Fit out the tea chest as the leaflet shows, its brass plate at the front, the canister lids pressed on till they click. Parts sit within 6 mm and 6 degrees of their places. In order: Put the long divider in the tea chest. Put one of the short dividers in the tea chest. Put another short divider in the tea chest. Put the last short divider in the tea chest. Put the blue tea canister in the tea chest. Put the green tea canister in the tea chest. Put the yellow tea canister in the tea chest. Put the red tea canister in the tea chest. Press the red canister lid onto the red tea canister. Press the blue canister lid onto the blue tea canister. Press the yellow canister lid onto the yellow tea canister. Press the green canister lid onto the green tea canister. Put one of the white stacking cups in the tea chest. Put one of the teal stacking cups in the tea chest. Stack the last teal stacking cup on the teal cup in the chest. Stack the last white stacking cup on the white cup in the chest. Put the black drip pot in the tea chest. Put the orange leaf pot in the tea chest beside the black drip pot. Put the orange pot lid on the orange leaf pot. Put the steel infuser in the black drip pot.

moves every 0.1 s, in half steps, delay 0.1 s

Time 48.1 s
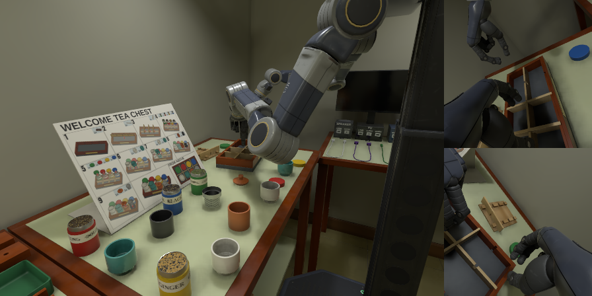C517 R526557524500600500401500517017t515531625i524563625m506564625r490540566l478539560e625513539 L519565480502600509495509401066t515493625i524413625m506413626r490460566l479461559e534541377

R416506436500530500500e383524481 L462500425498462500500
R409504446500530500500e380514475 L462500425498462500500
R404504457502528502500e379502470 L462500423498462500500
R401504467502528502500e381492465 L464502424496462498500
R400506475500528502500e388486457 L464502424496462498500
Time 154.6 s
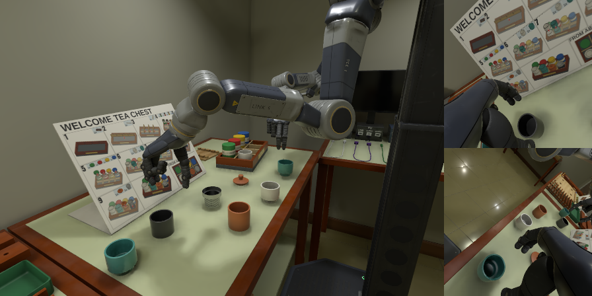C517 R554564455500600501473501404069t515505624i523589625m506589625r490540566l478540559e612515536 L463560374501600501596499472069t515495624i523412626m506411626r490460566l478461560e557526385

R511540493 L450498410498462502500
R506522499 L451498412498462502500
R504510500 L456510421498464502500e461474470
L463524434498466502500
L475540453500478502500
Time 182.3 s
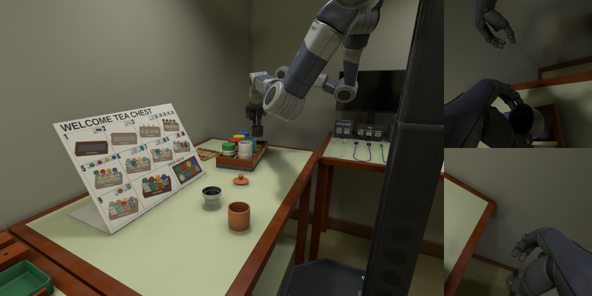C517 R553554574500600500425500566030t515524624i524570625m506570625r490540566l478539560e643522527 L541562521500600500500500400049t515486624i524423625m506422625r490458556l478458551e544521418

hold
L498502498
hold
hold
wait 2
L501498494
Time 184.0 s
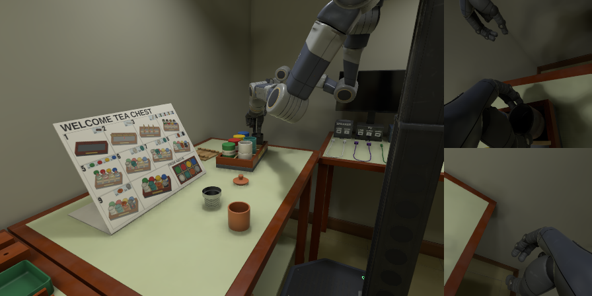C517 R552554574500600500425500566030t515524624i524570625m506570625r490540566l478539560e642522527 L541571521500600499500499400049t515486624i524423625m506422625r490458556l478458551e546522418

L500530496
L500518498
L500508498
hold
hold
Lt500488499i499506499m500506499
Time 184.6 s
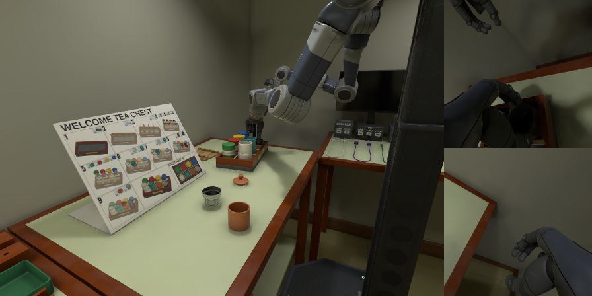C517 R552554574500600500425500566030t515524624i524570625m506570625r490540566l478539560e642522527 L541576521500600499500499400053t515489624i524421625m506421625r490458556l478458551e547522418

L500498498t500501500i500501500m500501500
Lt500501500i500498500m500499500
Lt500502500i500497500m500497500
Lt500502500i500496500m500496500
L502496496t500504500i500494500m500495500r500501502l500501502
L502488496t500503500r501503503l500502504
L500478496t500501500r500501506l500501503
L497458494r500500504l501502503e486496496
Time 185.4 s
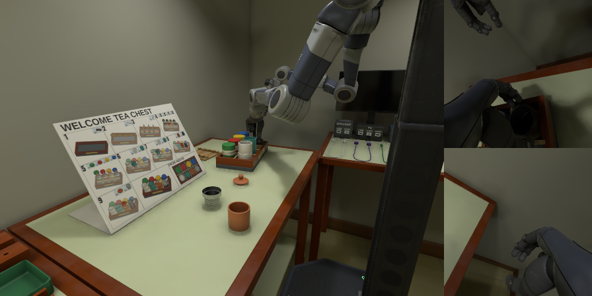C517 R552554574500600500425500566030t515524624i524570625m506570625r490540566l478539560e642522527 L541572521500600499500499400062t515492624i524415625m506416625r490460561l478460555e547522418

L494440485t500503500i500496500m500496500r500500503l501502503
L484428464500498500500r500500502l501501503
L474428443500494500500r500500502
L464446422500488500500r500500502
L458468407500486500500m500499500r500500502l500500501
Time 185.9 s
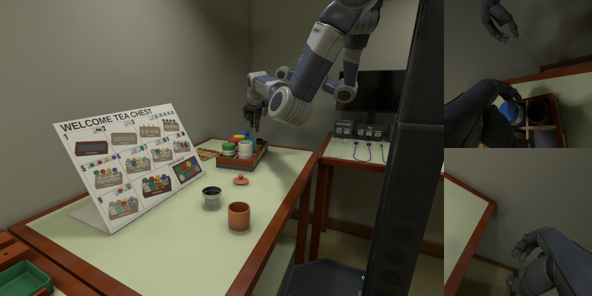C517 R552554574500600500425500566030t515524624i524570625m506570625r490540566l478539560e642522527 L535557510500600500505500400068t515495624i524412625m506412625r490460564l479462558e548525409

L454486402498486500500
L453496400498486500500r500500501l500499501
L453502400498486500500
L453502400498486500500
L457502399500488500500
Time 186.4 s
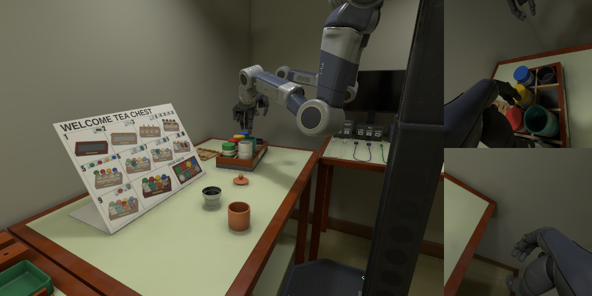C517 R552554574500600500425500566030t515524624i524570625m506570625r490540566l478539560e642522527 L522555483500600500519500402069t515495624i524411625m506411625r490460566l479461559e566530398

L459502397500488500500
L463502395498486500500
L467500394498486500500
L472502392498486500500
L476502393498486500500
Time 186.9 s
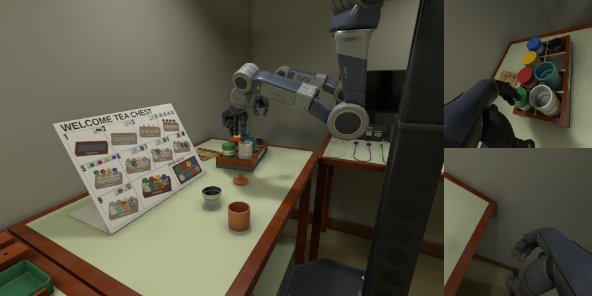C517 R552554574500600500425500566030t515524624i524570625m506570625r490540566l478539560e642522527 L511555453500600501532500405069t515495624i524411625m506411625r490460566l479461559e582531401

L480502391498486500500
L484500390498488500500
L488502390498488500500
L490502390500486500500
L494500391500486500500
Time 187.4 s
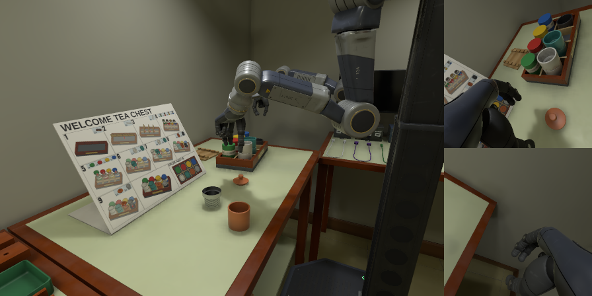C517 R552554573500600500425500566030t515524624i524570625m506570625r490540566l478539560e642522527 L507555423500600501544501410069t515495624i524411625m506411625r490460566l479461559e587531405

L498500391498486500500
L502500392498486500500
L502500390500486498500
L502502392500488498500
L502508392498488500500
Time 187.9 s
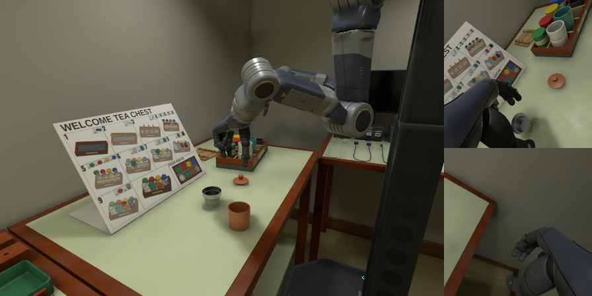C517 R552554573500600500425500566030t515524624i524570625m506570625r490540566l478539560e642522527 L507555397500600501554500416069t515495624i524411625m506411625r490460566l479461559e581531404

L501528401498486500500
L501548416500488500500
L502560444500494500500
L503560472
L503544490
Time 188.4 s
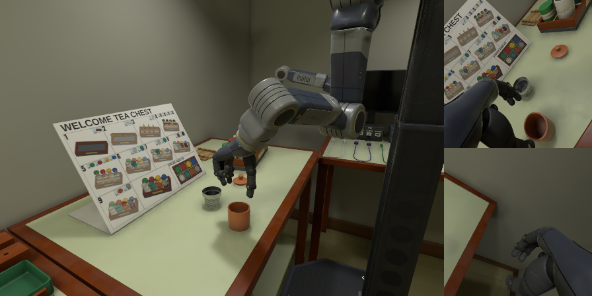C517 R552553573500600500425500566030t515524624i524570625m506570625r490540566l478539560e642522527 L507568378500600501561501420069t515495624i524411625m506411625r490460566l479461559e577531401

L502524498
hold
L502502500
hold
hold
L500498498
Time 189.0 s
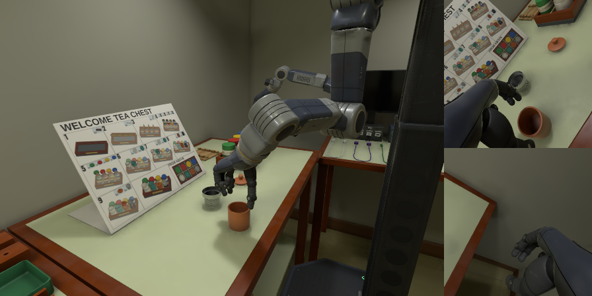C517 R552554573500600500425500566030t515524624i524570625m506570625r490540566l478539560e642522527 L507571378500600500561500420069t515495624i524411625m506411625r490460566l479461559e577531402

hold
L502504500
L504512500
L504520500498498500500t500496500i500502500m500502500
L504530502t501489500i499505500m500505500r500500498l500500499
L504532502t500495500i500505500r500500501l501500500
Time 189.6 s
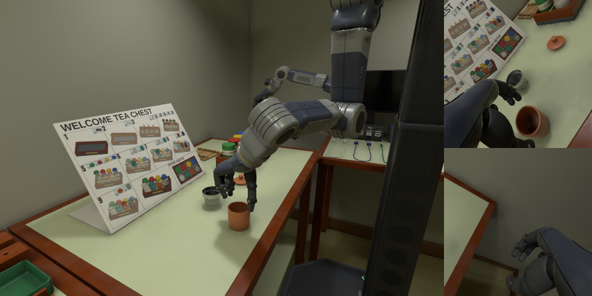C517 R552554573500600500425500566030t515524624i524570625m506570625r490540566l478539560e642522527 L507575378500600500561499421065t515493624i524413625m506412625r490460566l479461559e578531403

L502524500t500496500i500505500m500505500r500500501
L502514498t500497500i500505500m500505500r500500501l500500501
Li500505500m500505500
Lt500501500i500505500m500505500
Lt500499500i500501500m501500500
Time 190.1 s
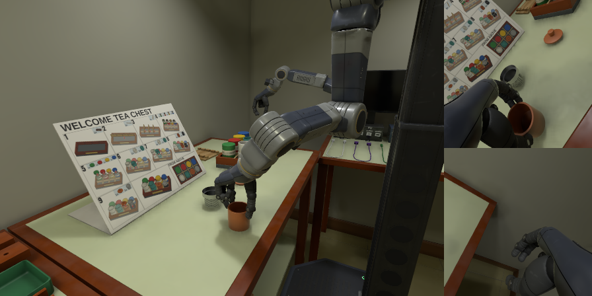C517 R552554573500600500425500566030t515524624i524570625m506570625r490540566l478539560e642522527 L508579378500600499561499421052t515487624i524420625m506420625r490460566l478461560e579531403

Lt500490499i500503499m500503499r500500499l500500499
Lt501480497i499507499m500506498r500500497l501500497
Lt502476496i499511499m500511498
Lm500511498r500500497l501499497
Lt502477495i499513498m500513497r500500497
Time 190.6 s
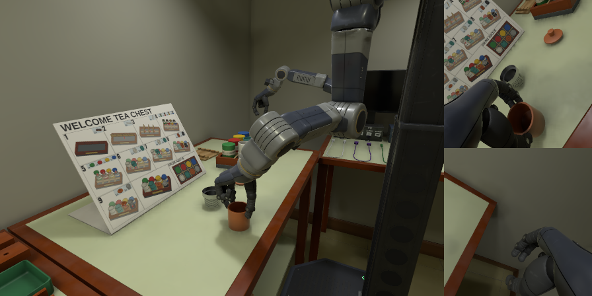C517 R552554573500600500425500566030t515524624i524570625m506570625r490540566l478539560e642522527 L508580378500600499561499421049t515484624i524421625m506421625r490460563l479461557e579531403

Lr500500497l500500498
Lr500500497l500500498
hold
Lr500499497l500499498
L502500502
hold
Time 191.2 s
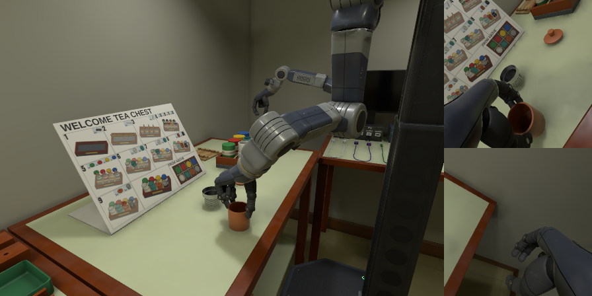C517 R552553573500600500425500566030t515524624i524570625m506570625r490540566l478539560e642522527 L508580378500600499561499421048t515485624i524421625m506422625r490459558l479459553e579531403

Lr500499498l500499498
hold
hold
L502492498r499498499
L502480498
L500458498
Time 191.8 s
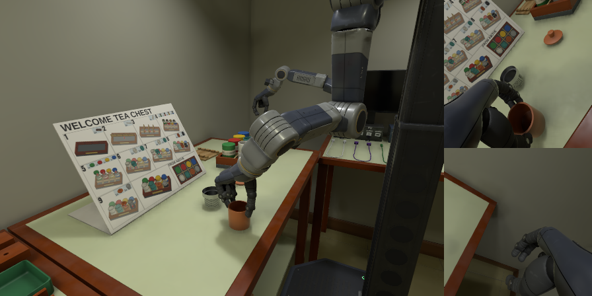C517 R552554573500600500425500566030t515524624i524570625m506570625r490540566l478539560e642522527 L508577378500600499561499421048t515485624i524421625m506422625r490457556l478458551e579531403

L500436498
L500414500
L500404504
L496410516502504500500
L493426531502510500500
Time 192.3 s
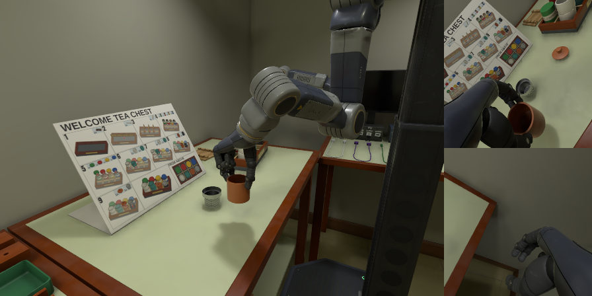C517 R552553573500600500425500566030t515524624i524570625m506570625r490540566l478539560e642522527 L507556380500600500561500420048t515485624i524421625m506422625r490457556l478458551e576531400

L486450551500520500500
L481472566500530500500
L475488580502536500500
L474496588502538498500
L474498590500538500500
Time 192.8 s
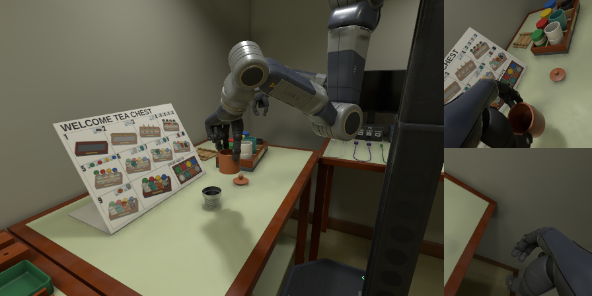C517 R552554573500600500425500566030t515524624i524570625m506570625r490540566l478539560e642522527 L501549399500600500536500407048t515485624i524421625m506422625r490457556l478458551e570531397

L474498590500536502500
L474498590502536500500
L474498590502536500500
L474498590502536500500
L474498590502538502500
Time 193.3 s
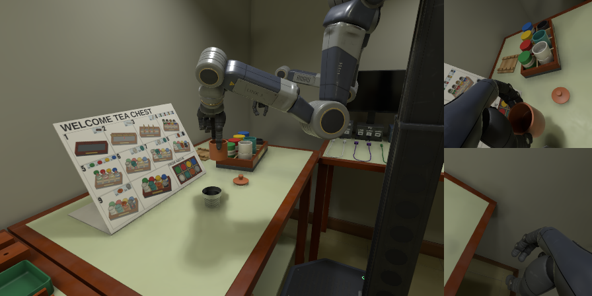C517 R552554573500600500425500566030t515524624i524570625m506570625r490540566l478539560e642522527 L494549424501600500502500400048t515485624i524421625m506422625r490457556l478458551e559528394

L478498590502538502500
L484498589500536500500e439478501
L497498586500536500500
L509498581502536500500
L523498579502536502500
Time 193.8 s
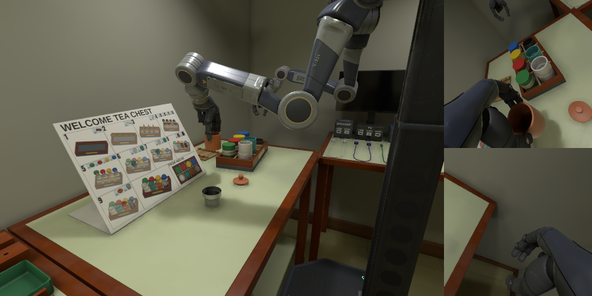C517 R552554573500600500425500566030t515524624i524570625m506570625r490540566l478539560e642522527 L491549448501600499467500406048t515485624i524421625m506422625r490457556l478458551e544523397

L534498576502536502500
L546498576502536500500
L556498573502536500500
L563496571502536500500
L563498571500536500500
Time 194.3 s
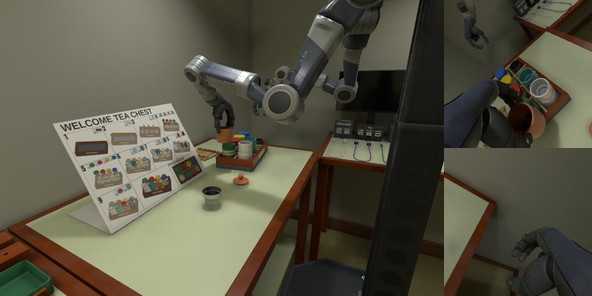C517 R552554573500600500425500566030t515524624i524570625m506570625r490540566l478539560e642522527 L504548469500600500437500422048t515485624i524421625m506422625r490457556l478458551e539520404

L563500571500538500500
L562498573502538500500
L563498571502536500500t503476496i498512499m500511498
L563498571502536500500
L563498571500536500500
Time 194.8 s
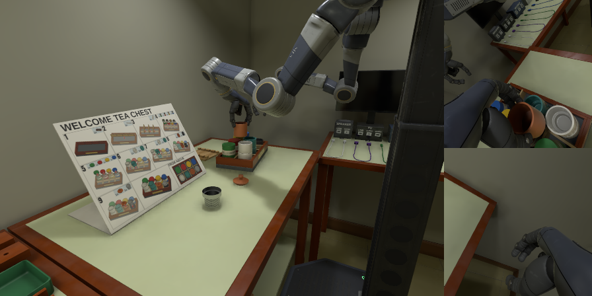C517 R552554574500600500425500566030t515524624i524570625m506570625r490540566l478539560e642522527 L522549492500600500412500453049t516485624i524421626m506421625r490457556l478458551e535516417

L561498569500536498500
L556508560502532498500
L545522549502526500500
L527542529502516500500
L511552509
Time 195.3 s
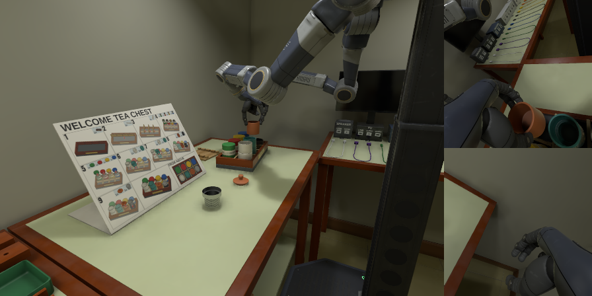C517 R553554574500600500425500566030t515524624i524570625m506570625r490540566l478539560e642522527 L534554505500600500403500474049t516485624i524421626m506421625r490457556l478458551e534510431

L502542496
L501524494
Lt500477495i498513498m500512497
hold
L500498498
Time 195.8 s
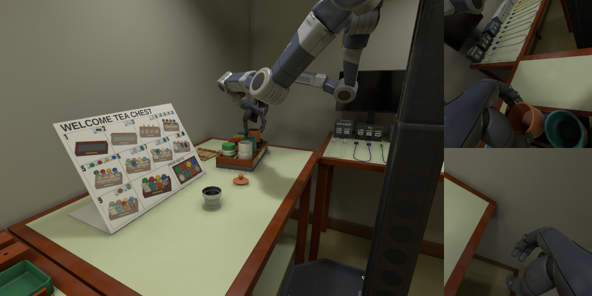C517 R552554574500600500425500566030t515524624i524570625m506570625r490540566l478539560e643522527 L534560505500600500403500474049t515485624i523421626m506421625r490457556l478458551e535511431

hold
L500500498
L502510498
L502522500498500502500
L502530500
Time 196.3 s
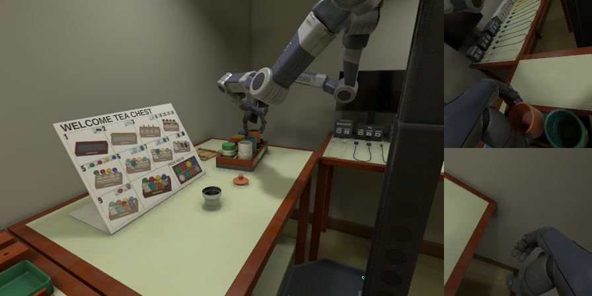C517 R552554574500600500425500566030t515524624i524570625m506570625r490540566l478539560e642522527 L534564506500600499403500474049t515485624i523421626m506421625r490457556l478458551e536511432

L500532498
L500538496
L500542496502500500500
L500534498
L502522498
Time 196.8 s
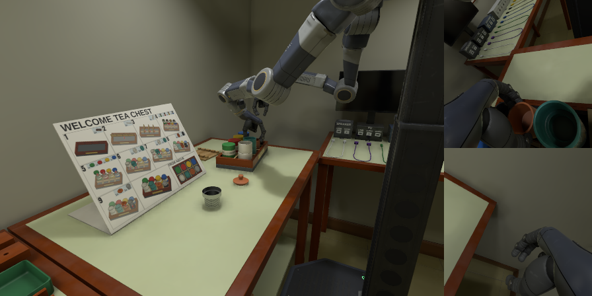C517 R552554574500600500425500566030t515524624i524570625m506570625r490540566l478539560e642522527 L534574505500600500403500474049t515485624i523421626m506421625r490457556l478458551e537511434

L502510498
hold
L500500496
hold
Lt501482497i499509499m500509498
Lt500494500i500503500m500503500
L500498496t500501500i500499500m500499500
Lt500502500i500498500m500498500
Lt500503500i500497500m500497500
L500498498t500504500i500496500m500496500
